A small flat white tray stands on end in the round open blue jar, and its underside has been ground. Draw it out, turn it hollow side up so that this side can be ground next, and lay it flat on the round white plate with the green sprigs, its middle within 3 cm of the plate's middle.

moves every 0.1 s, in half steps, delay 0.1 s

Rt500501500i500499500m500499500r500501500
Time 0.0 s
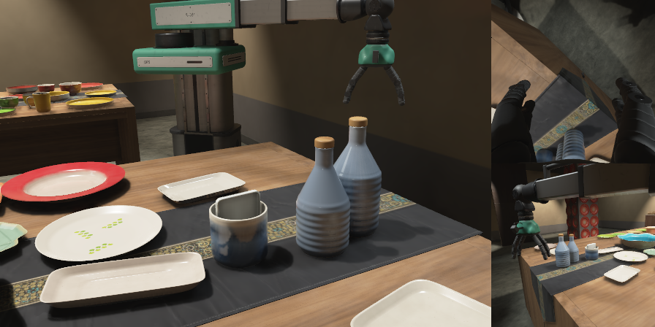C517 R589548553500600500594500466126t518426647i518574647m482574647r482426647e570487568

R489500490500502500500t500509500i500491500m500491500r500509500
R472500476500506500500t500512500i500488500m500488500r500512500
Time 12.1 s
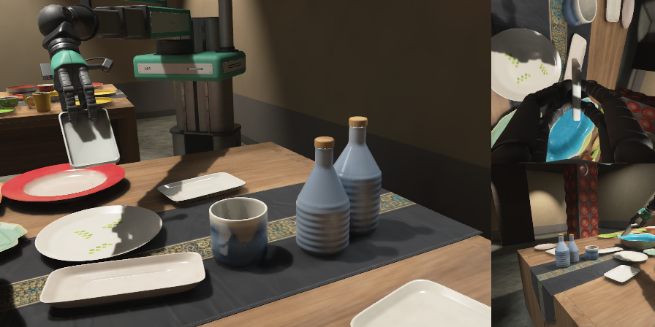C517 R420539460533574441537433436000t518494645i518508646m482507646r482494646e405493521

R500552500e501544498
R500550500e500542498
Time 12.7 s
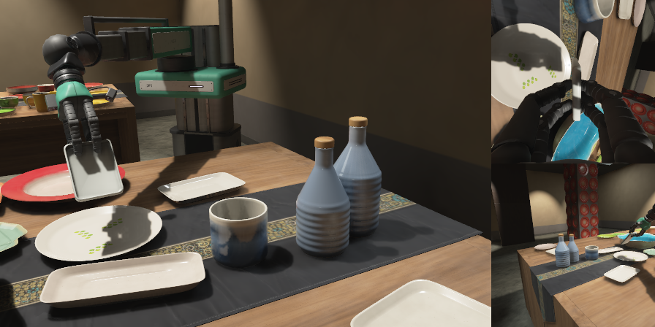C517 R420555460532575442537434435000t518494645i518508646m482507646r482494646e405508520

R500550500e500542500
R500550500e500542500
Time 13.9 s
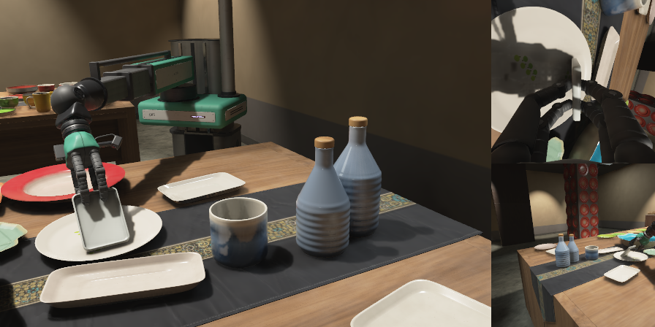C517 R420580460533574441536432436000t518494645i518508646m482507646r482494646e405535521

hold
hold
R496504507504500501500t500512494i500482491m500482491r500518491
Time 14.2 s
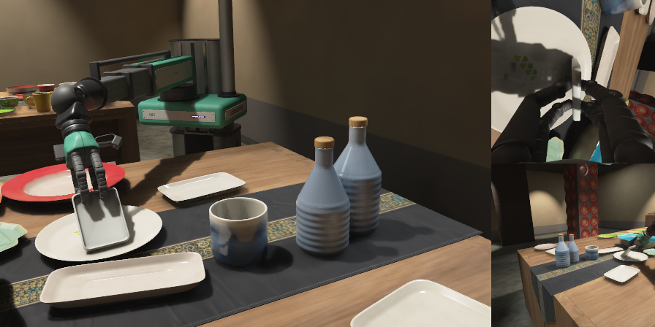C517 R420580460533574441536432436000t518494645i518508646m482507646r482494646e405535521

R493510512507502502500t500501500i500499500m500499500r500501500
R493512514509502504500t500499500i500501500m500501500r500499500
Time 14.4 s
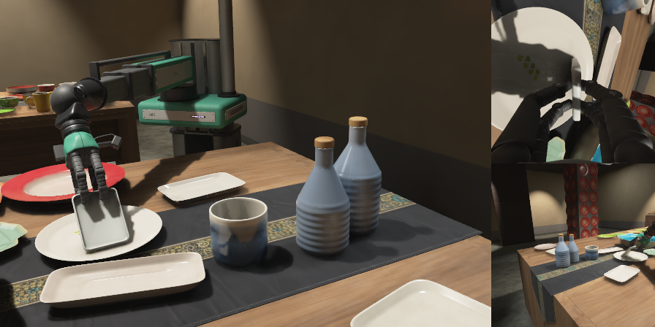C517 R419581461533575442537434435000t518494646i518508646m482507646r482493646e404535521

R493514514510500506500t500498500i500503500m500502500r500498500
R494516510510500506500t500497499i500503499m500503499r500497499
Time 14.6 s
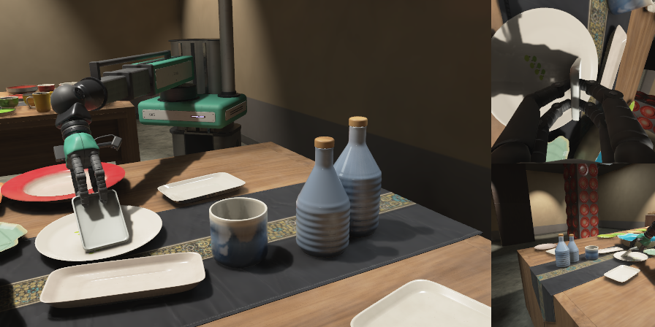C517 R418582462531577445537437432002t518492646i518509646m482509646r482491647e404535521

R496514507512500505500t500492500i500508500m500508500r500492500
R498514507512500505500t500482500i500516501m500518500r500482500
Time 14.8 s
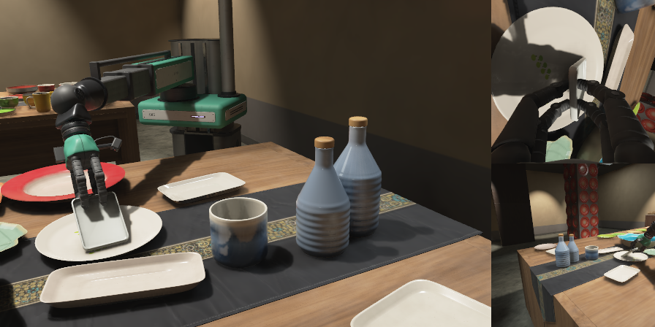C517 R418584463529580448539440430005t518490646i518511646m482510646r482490646e405535520

R497514505510500506500t500477501i500523501m500524501r500476501
R499512504510500506500t500480500i500520500m500521500r500479500
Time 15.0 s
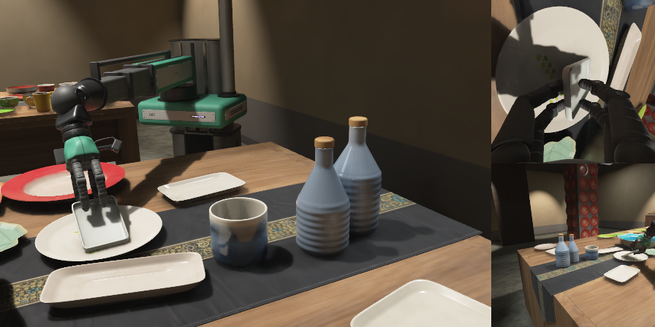C517 R417586464528583451540444428025t518479646i518520647m482520646r482480646e405535519

R499512502510500506500m500513500
R499512502512500505500
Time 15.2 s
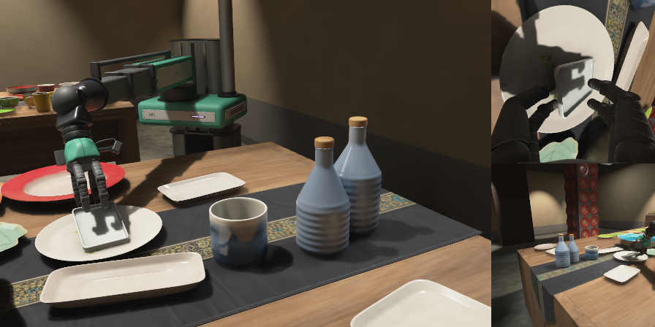C517 R417587465526585454541447426051t518466647i518533647m482533647r482467647e406535518

R500512500512500505500i500503500
R500512500510500506500
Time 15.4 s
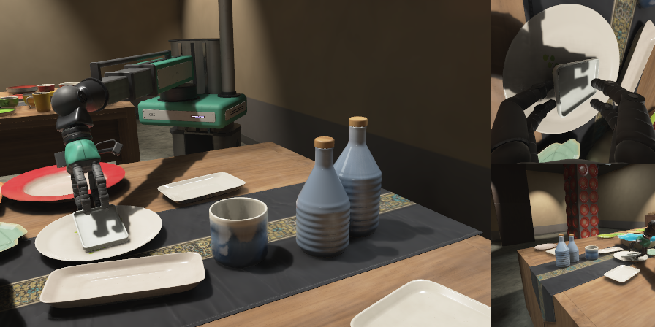C517 R417588465524587458542451423057t518463646i518536646m482536646r482463646e406535516

R500510500510500506500
R500510500510500506500
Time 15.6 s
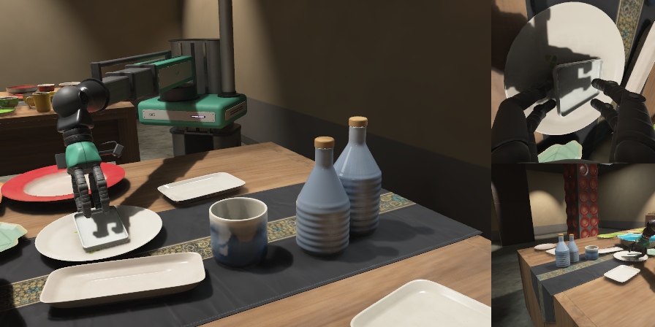C517 R417590465522589461543455422058t518463646i518537646m482537646r482463646e408535514

R501510498512500505500
R503510497512500505500
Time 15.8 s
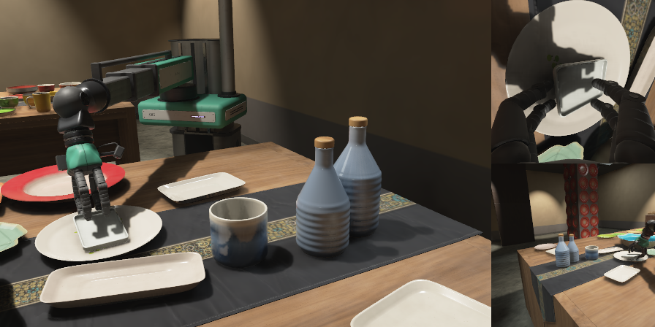C517 R417591465520591464544459420058t518463646i518537646m482537646r482463646e408535512

R501508496510500506500
R501508498510500506500
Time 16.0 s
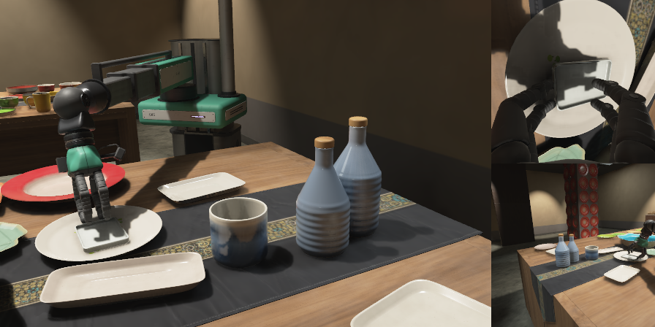C517 R417592465518593468545464418058t518463646i518537646m482537646r482463646e410535510

R501508498509500504500
R503506495507500504500
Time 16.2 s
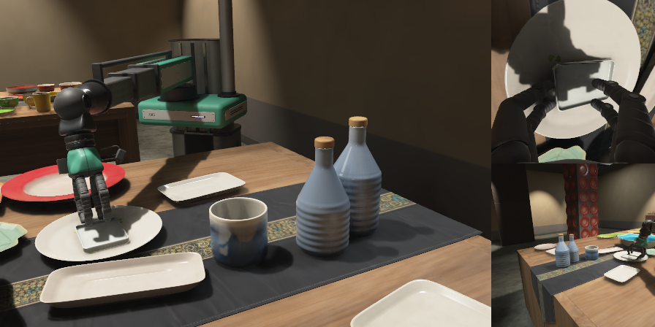C517 R417593465516595472546467417058t518463646i518537646m482537646r482463646e411535507

R501504496507500504500
R501504498507500502500
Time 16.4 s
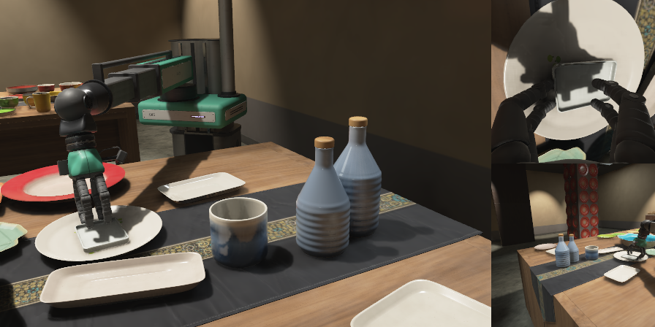C517 R417593464514596474546470416058t518463646i518537646m482537646r482463646e412535505

R500504500505500503500
R499502504
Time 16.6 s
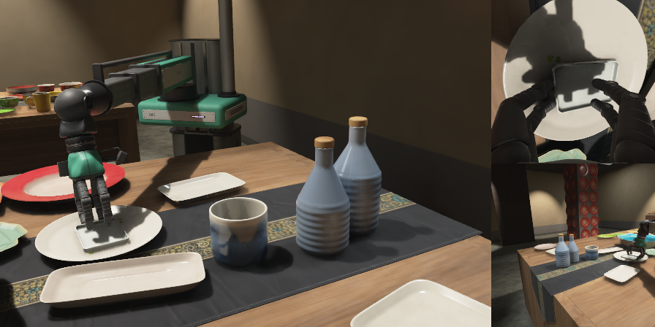C517 R417594464514596477546473416058t518463646i518537646m482537646r482463646e412535504

R496500507
R496500507
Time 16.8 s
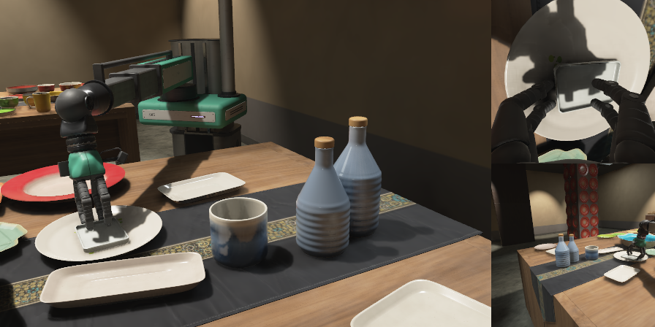C517 R417594465513596477547474416058t518463646i518537646m482537646r482463646e413535503

R498500507
hold
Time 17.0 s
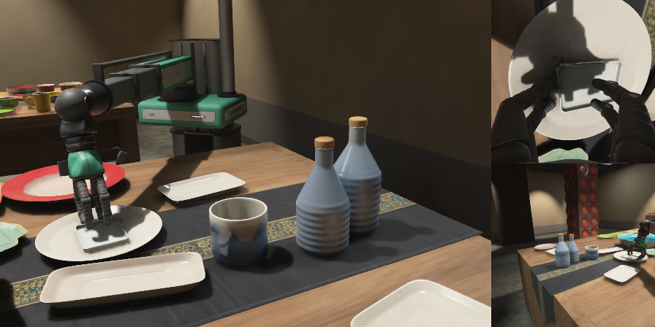C517 R417594466513596477547474416058t518463646i518537646m482537646r482463646e412535504

hold
hold
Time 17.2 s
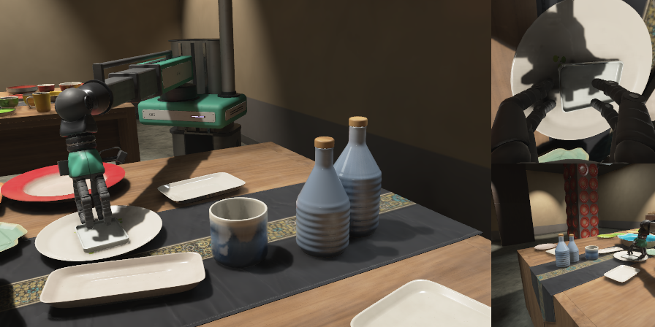C517 R416594466513596477547474416058t518463646i518537646m482537646r482463646e412535505

R498496500
R498488500e498486499
R500474500e500474498
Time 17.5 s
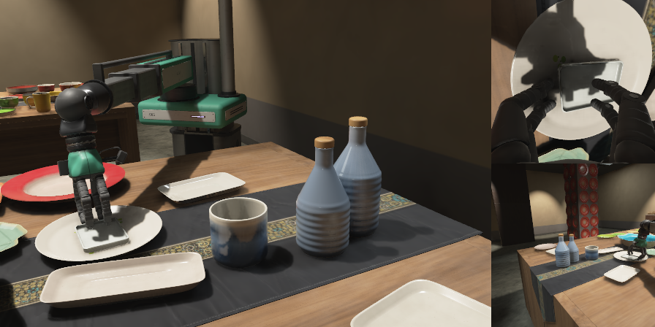C517 R416594466513596477547474416058t518463646i518537646m482537646r482463646e412534505

R500460500e500464498
R500448500e498456500
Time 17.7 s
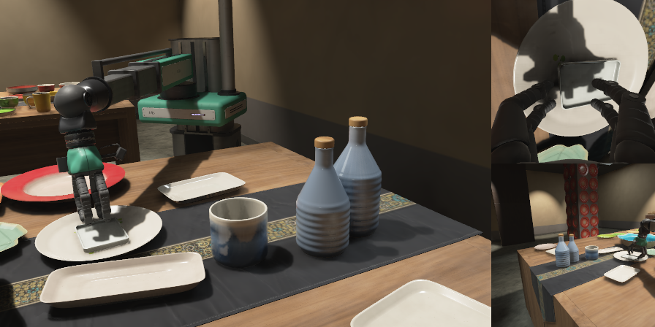C517 R416591466513596477547474416058t518463646i518537646m482537646r482463646e412532505

R500442500e497456503
R500446500e498456500
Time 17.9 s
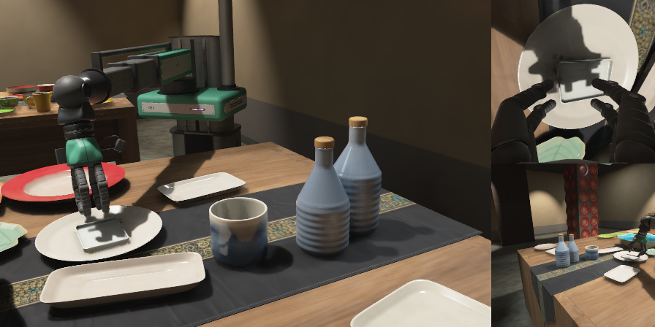C517 R416586466513596476547473416058t518463646i518537646m482537646r482463646e412527505

R500446500e500458498
R500446500e500458498
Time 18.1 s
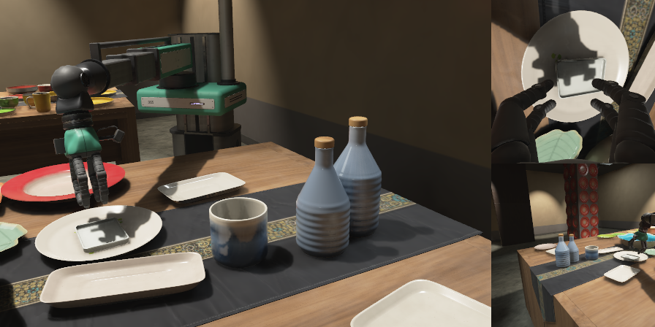C517 R416581466514596476547472416058t518463646i518537646m482537646r482463646e412522506

R500446500e500458498
R500446500e500458498
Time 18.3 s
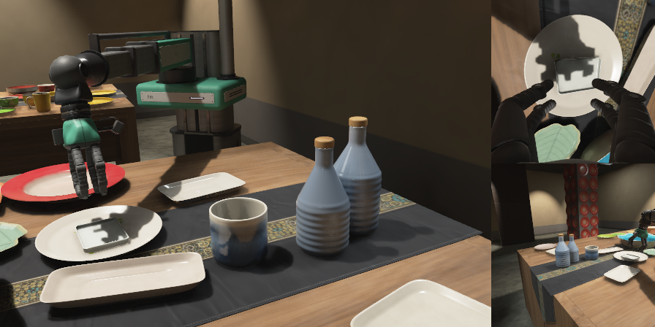C517 R416576466513596476546472416058t518463646i518537646m482537646r482463646e412517506

R500448500e500458498
R500448500e500458498
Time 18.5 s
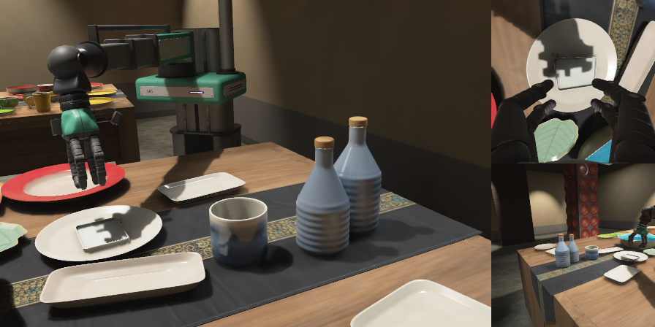C517 R416571466513596476546472416058t518463646i518537646m482537646r482463646e412512506

R500454500e501458496
R500466500e502464493
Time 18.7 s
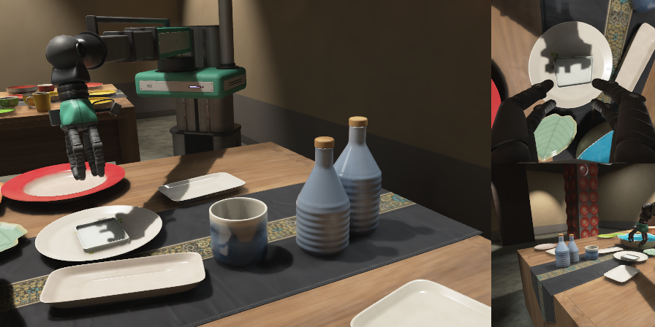C517 R416566466513596476547473416058t518463646i518537646m482537646r482463646e412507505

hold
hold
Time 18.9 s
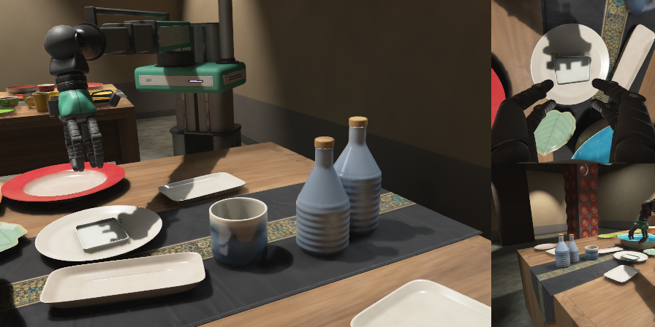C517 R416562466513596477547474416058t518463646i518537646m482537646r482463646e412502505

hold
hold
